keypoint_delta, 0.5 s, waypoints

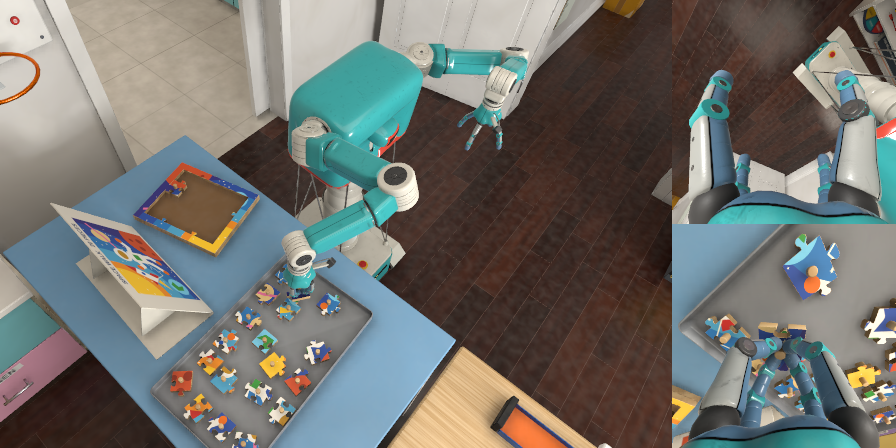R -44 1191 612, 0 100 0, -46 0 -89, 7, tips 0 -12 123, 8 0 123, 0 8 123, -13 0 123. L 517 1066 1120, 0 100 0, -65 0 -76, 126, tips 0 73 123, 73 0 123, 0 -73 123, -73 0 123. Base. Camera 1277, 4 82 58, 100 -5 0

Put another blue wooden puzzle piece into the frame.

R368499561503500486493500514t500506497i493500497m501493496r510500495 L499500500500499500500499500 B500500501
